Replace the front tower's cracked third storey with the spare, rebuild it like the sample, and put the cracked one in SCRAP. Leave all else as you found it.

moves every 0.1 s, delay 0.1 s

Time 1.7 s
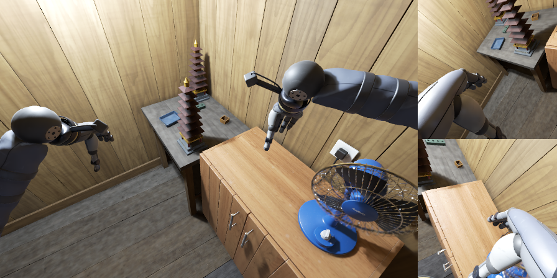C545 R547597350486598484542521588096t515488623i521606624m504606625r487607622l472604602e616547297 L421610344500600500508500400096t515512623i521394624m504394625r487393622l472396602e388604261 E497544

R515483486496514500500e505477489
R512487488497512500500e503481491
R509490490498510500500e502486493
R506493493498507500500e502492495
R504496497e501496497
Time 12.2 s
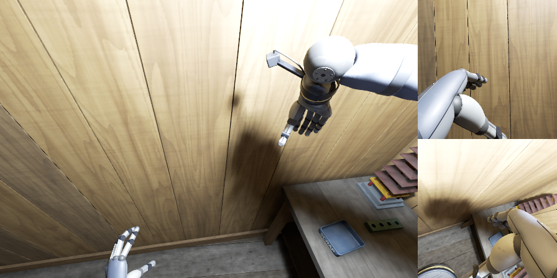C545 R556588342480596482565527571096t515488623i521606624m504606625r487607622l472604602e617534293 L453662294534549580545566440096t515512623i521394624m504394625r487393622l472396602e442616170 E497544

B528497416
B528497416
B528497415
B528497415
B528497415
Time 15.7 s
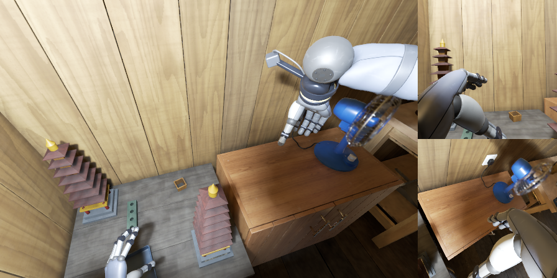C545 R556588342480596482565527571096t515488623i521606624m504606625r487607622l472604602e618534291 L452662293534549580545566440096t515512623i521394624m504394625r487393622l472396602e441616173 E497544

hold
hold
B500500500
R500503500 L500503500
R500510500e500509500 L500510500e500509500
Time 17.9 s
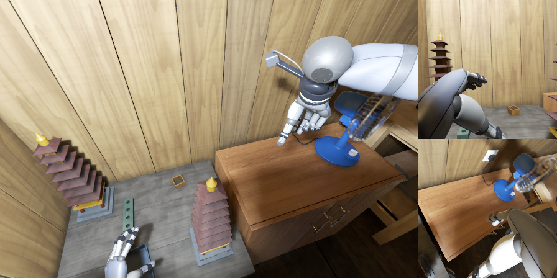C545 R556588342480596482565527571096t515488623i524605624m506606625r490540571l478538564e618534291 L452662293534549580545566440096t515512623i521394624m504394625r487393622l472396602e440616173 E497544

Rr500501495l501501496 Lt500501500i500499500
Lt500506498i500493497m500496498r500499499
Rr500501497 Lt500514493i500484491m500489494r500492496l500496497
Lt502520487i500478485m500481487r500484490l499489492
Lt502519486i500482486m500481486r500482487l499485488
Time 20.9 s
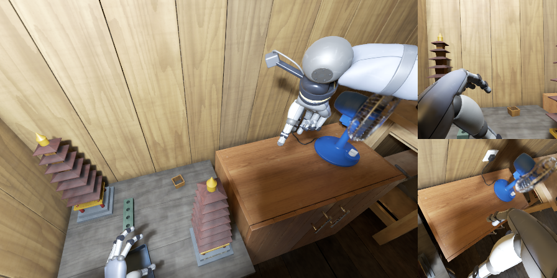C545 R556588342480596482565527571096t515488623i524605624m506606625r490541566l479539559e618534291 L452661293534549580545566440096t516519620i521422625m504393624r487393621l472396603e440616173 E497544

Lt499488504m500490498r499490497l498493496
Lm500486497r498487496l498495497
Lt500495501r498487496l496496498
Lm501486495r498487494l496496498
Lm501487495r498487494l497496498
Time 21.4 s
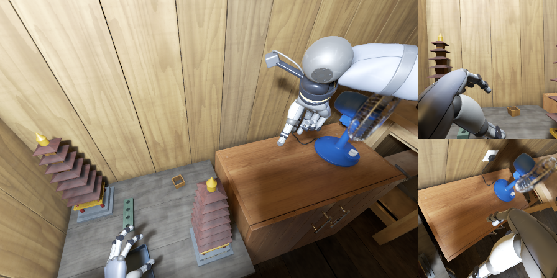C545 R556588342480596482565527571096t515488623i524605624m506606625r490541566l479539559e618534291 L452661293534549580545566440087t515506624i521422625m504385622r486386618l470398604e440616173 E497544

Lm500487494r499487493
Lm500487493r499488492l499496497
Lm500489494r499488492l499496497
Lr499490493l499496497
Lm500495498r499493494l499495496
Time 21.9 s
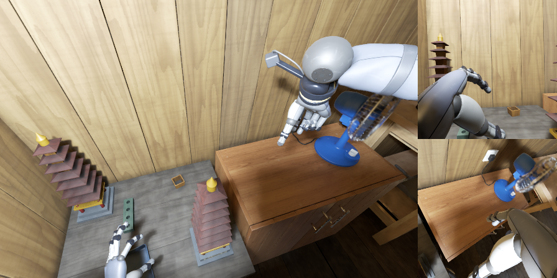C545 R556588342480596482565527571096t515488623i524605624m506606625r490541566l479539559e618534291 L452661293534549580545566440096t515506624i521422625m505365613r484365606l466391599e440616173 E497544

Lm500496499r499494495l499496496
Lm500496499l498496496
Lm500496498r500497497l498495495
Rt500505501i500492501m500495500 L499500501m500495497r500497497l497493493
R501503501500501499500t500512501i500485501m500488500 L496499504502497498500m500495497l498493493
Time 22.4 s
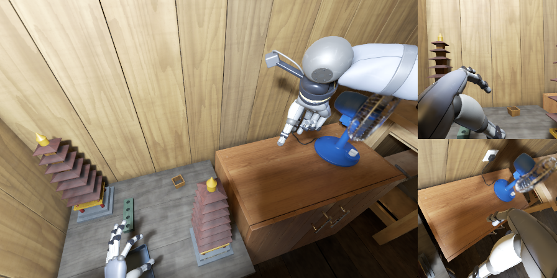C545 R556588342480596482565527571096t515488623i524605624m506606625r490541566l479539559e618534291 L452661293534549580545566440096t515506624i521422625m505358610r483358600l464384593e440616173 E497544

R501506502501502499500i500486501m500488500 L492497508505494496500l498494493
R502510503501502498500t500512500i500495500m500488500 L488496512507492494500m500496497
R503512504501503497500t500506500i500496500m500495500 L486496513508491493500m500496497
R504513505501504498500t500505500m500495500 L488497512507491493500
R503511505501503498500t500506501m500498500r500500499 L488498510506492494500m500497497
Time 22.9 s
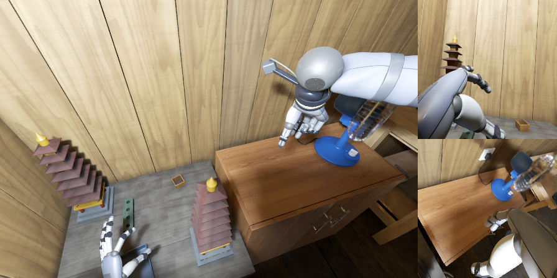C545 R557592343483597484569523569072t515503624i524590626m506591625r490541566l479539559e618535292 L446659299527537589558567455096t515506624i521422625m505351606r483355597l462377585e445619177 E497544

R503509503501502498500t500512500i500495500m500495500r500500497l500500498 L485498511507491493500m500497497
R502508502501502498500t500501500i500500499m500499500r499500500l500499500 L482498513509489491500e511512517
R502508502501502498500t500497500i500501500r500500501 L481498513509488491500e507512519
R503509504501502498500l500500501 L480499513508488491500m500499499e504512519
R504512505501503498500 L479500513509488491500e503512520
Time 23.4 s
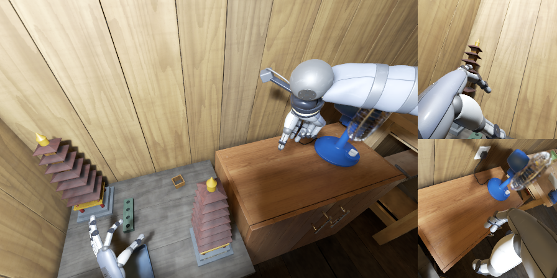C545 R558597345486598487572520566066t515507625i524588625m506588625r490540566l479539559e616537294 L437657306513519597575562478096t515506624i521422625m505347602r483355597l462377585e451625185 E497544

R505514505501503498500 L479500513509487490500e503512522
R507517506502503497500 L479500512508487490500e503510522
R508519507502504496500 L479500512508488491500e502510522
R508519507502504497500 L478500511508488491500e501510523
R508519507502503497500 L478500511508488490500e500509524
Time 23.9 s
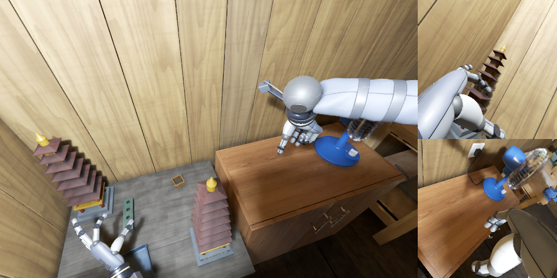C545 R562606349490599490577514562068t515506625i524589626m506588625r490540566l479539559e615540296 L424656312492502600587549506096t515506624i521422625m505347602r483355597l462377585e452631197 E497544

R509518507502503497500 L478501512508487490500e499508525
R510518507502503497500 L478501512508487490500e498508526
R510518508503502497500 L477501511508488490500e497507526
R510518507503501497500 L477501511508488490500e497506526
R510518507502502498500 L477501511508488490500e496505527
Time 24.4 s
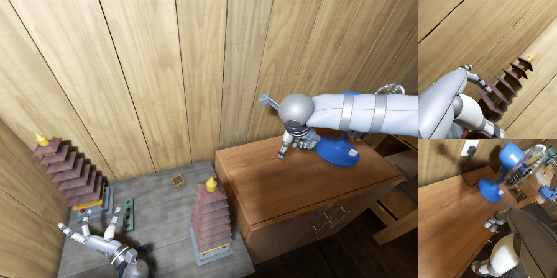C545 R567617353495600495581507559068t515506625i524589626m506588625r490540566l479539559e614544298 L410656318468490594590529533096t515506624i521422625m505347602r483355597l462377585e451636211 E497544

R511517507502502498500 L477501510508488490500e496504528
R511516507502501498500 L477501510508488490500e495503528
R510515506502501498500 L477501511508488490500e494503529
R508512505502501498500 L477501511508488490500e493502529
R507510504 L478502510507488490500e493500527
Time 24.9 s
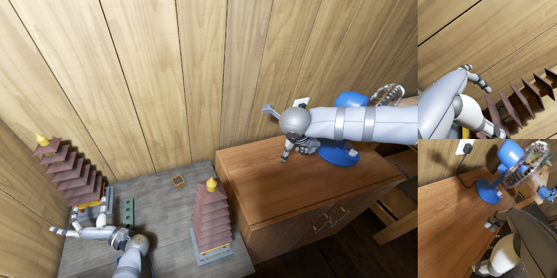C545 R573626357499600498582502557068t515506625i524589626m506588625r490540566l479539559e614548299 L397657323445484582583505556096t515506624i521422625m505347602r483355597l462377585e447638226 E497544

R505507503501500499500 L483501507505491492500e494499522
R503504502 L489500505504494495500e495499514
L494500502
R500500500 L498500500500499499500
R500500500501500500500
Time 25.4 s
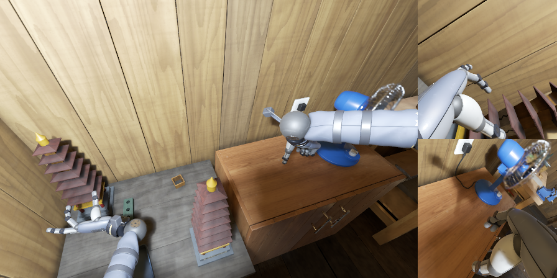C545 R575628359500600499582501557068t515506625i524589626m506588625r490540566l479539559e614550299 L390657326434484573575493566096t515506624i521422625m505347602r483355597l462377585e444638236 E497544

hold
hold
L494500504e491499504
L488500508e483498509
L482500511e483497512
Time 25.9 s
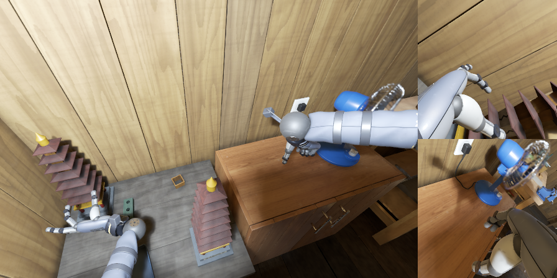C545 R575628359500600500582500557068t515506625i524589626m506588625r490540566l479539559e614550299 L388657327434484573575493566096t515506624i521422625m505347602r483355597l462377585e443638236 E497544

L479501513
L478500515
L481500516
L487500516
L491500516
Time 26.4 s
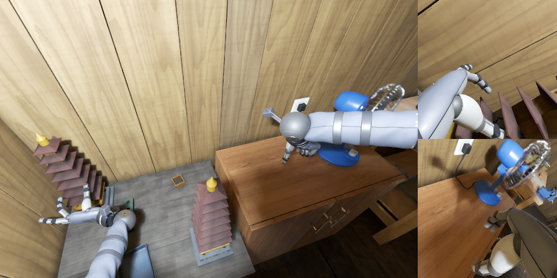C545 R575628359500600500582500557068t515506625i524589626m506588625r490540566l479539559e614550299 L377657334434484573575493566096t515506624i521422625m505347602r483355597l462377585e436636245 E497544

L494500516
L495500516
L496500516
L496499516
L496500515
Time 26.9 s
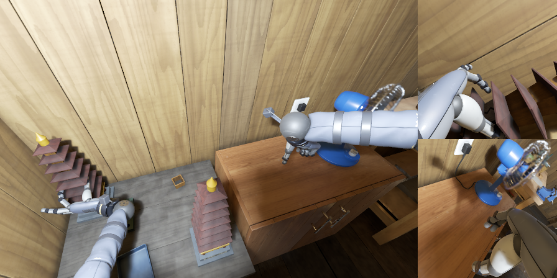C545 R575628359500600500582500557068t515506625i524589626m506588625r490540566l479539559e614550299 L374657343434484573575493566096t515506624i521422625m505347602r483355597l462377585e434633255 E497544

L496500514
L496500512
L496500510
L498500506
hold
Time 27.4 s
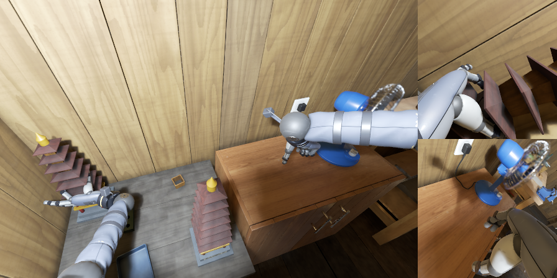C545 R575628359500600500582500557068t515506625i524589626m506588625r490540566l479539559e614550299 L372657350434484573575493566096t515506624i521422625m505347602r483355597l462377585e434629265 E497544

R500499499
hold
L500499499
L500498499
L501497499501501500500
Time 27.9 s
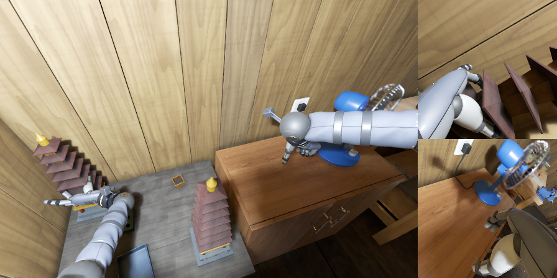C545 R575628359500600500582500557068t515506625i524589626m506588625r490540566l479539559e614550299 L372657350434484573575493566096t515506624i521422625m505347602r483355597l462377585e434629265 E497544

R500500500 L501496500
L500495500500500500500
L500496500
L500496500
L500494500
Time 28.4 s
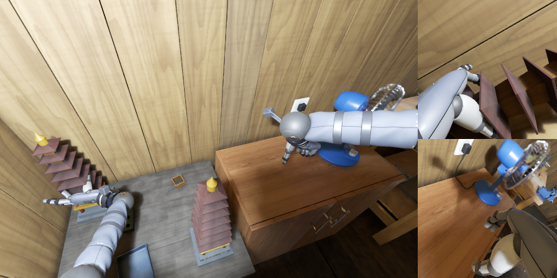C545 R575628359500600500582500557068t515506625i524589626m506588625r490540566l479539559e614550299 L372655350434484574575492565096t514506624i521422625m505347602r483355597l462377585e434629263 E497544

L500493499
L500493500
L500494500
L500496500
hold
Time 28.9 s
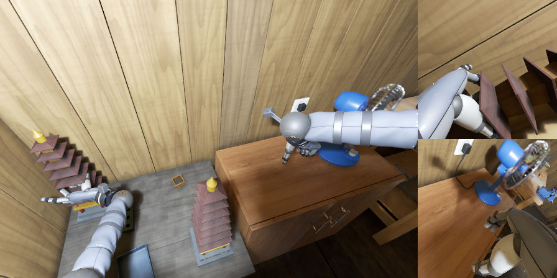C545 R575628359500600500582500557068t515506625i524589626m506588625r490540566l479539559e614550299 L372653350434484574575492565096t514506624i521422625m505347602r483355597l462377585e434630262 E497544

hold
L501498495
L503498490
L505499483e499507480
L507499478e499509475
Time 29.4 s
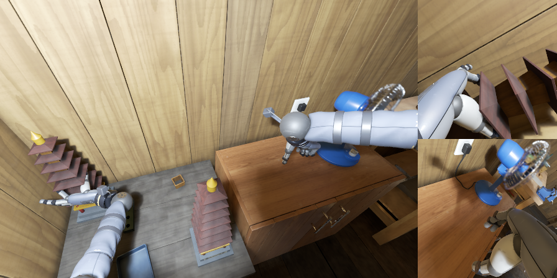C545 R575628359500600500582500557068t515506625i524589626m506588625r490540566l479539559e614550299 L373652347434484574575492566096t513506624i521422625m505347602r483355597l462377585e434631259 E497544

L508500473
L510499470
L514498472e497506469
L519499476501502501500e489503472
L523499478500503501500e486501474
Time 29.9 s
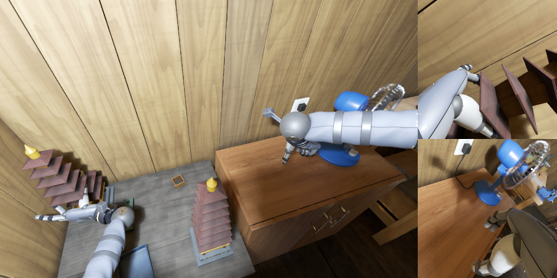C545 R575628359500600500582500557068t515506625i524589626m506588625r490540566l479539559e614550299 L379652333435484574575492565096t513506624i521422625m505347602r483355597l462377585e434636242 E497544

L527499478500503500500e488500475
L530499478500504500500e495500475
L531499478500505500500e503501475
L531499478501505500500e506501475
L530499479501505500500e505500477
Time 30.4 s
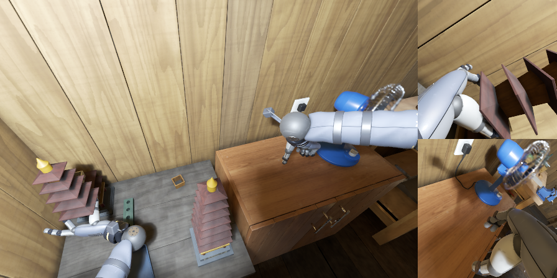C545 R575628359500600500582500557068t515506625i524589626m506588625r490540566l479539559e614550299 L395652321440484579580492559096t513506624i521422625m505347602r483355597l462377585e431636228 E497544

L530499479500505501500e500499479
L530499479500505501500e495497482
L530499479501506500500e497497482
L530499479501506500500e502497481
L531499479500506500500e505497481
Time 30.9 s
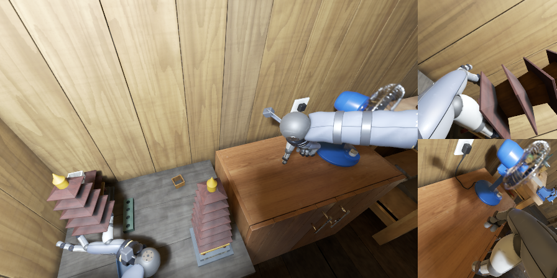C545 R575628359500600500582500557068t515506625i524589626m506588625r490540566l479539559e614550299 L413652310449484584586492551096t513506624i521422625m505347602r483355597l462377585e431635216 E497544

L532499479500506500500e505497481
L531499479500506500500
L530499480500507500500
L530499480501507501500
L531500479501507501500
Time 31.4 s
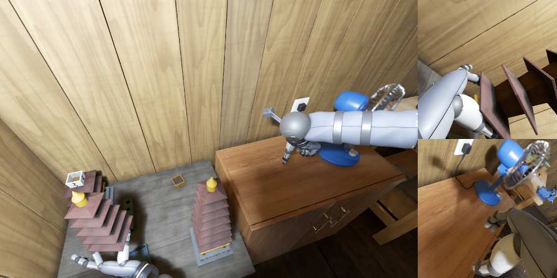C545 R575628359500600500582500557068t515506625i524589626m506588625r490540566l479539559e614550299 L430652299459484590591492540096t513506624i521422625m505347602r483355597l462377585e434634206 E497544

L531500479500507500500
L531499480500507500500
L531499481500508500500e503496489
L529499482500508500500e502496491
L524499485500506500500e503497492
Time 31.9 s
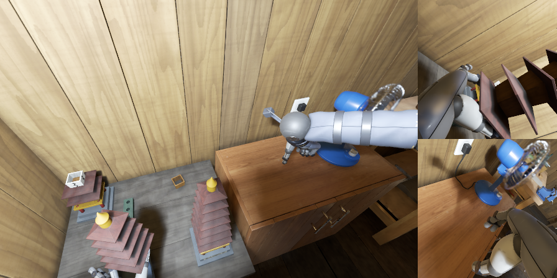C545 R575628359500600500582500557068t515506625i524589626m506588625r490540566l479539559e614550299 L448652288472484595596492527096t513506624i521422625m505347602r483355597l462377585e437631198 E497544

L520500487500505500500
L515500491500504500500
L509499494500503500500
L504500497
hold
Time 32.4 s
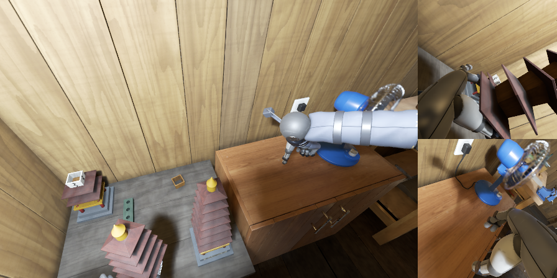C545 R575628359500600500582500557068t515506625i524589626m506588625r490540566l479539559e614550299 L457651283479484597598492520096t513506624i521422625m505347602r483355597l462377585e439630195 E497544

hold
hold
L500499500 B500500502
B500500508
B500500516
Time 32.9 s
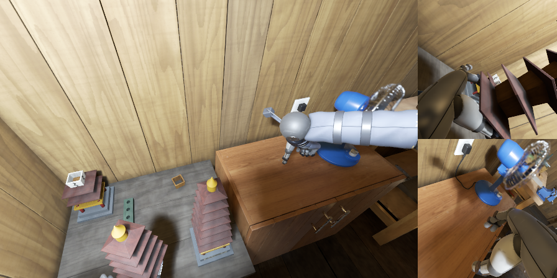C545 R575628359500600500582500557068t515506625i524589626m506588625r490540566l479539559e614550299 L457651283480484597598493519096t513506624i521422625m505347602r483355597l462377585e439630195 E497544

B500500525
B500500533
R498500500 B500500541
B500500548
B500500555
